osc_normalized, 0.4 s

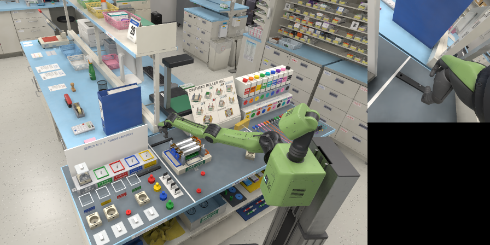R 579 -662 73, -4 -3 -100, 47 -88 1, 18, tips 17 24 106, 17 71 108, 6 43 74, -10 40 66. Base. Camera 595 757 1209, -9 -81 -58, -100 7 5

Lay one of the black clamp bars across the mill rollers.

[-0.002, 0.002, -0.250, 0.000, 0.000, 0.000, 0.61, 0.000, 0.000, 0.000, 0.000, 0.000, 0.000, 0.000, 0.000, 0.000, 0.000, 0.000, 0.000, 0.000, 0.000, 0.000]
